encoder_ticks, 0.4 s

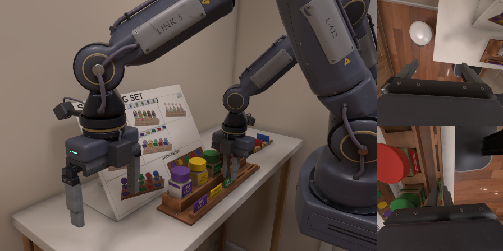R joints -73 67 -39 99 34 43 112, 355 103 52, 0 0 -100, -100 5 0, 14. L joints 8 27 -42 87 4 57 -46, 398 516 157, 0 0 -100, 0 -100 0, 110. Torso joints 576. Base. Camera 59 808 427, 51 -81 -29, -84 -54 3
1222,2806,1602,3177,2437,2536,3327,14,2140,2360,1574,3041,2096,2699,1525,110,576,0,0,2048

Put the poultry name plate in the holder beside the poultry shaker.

1238,2664,1576,3310,2353,2511,3168,14,2140,2360,1574,3040,2096,2699,1525,110,576,0,0,2048
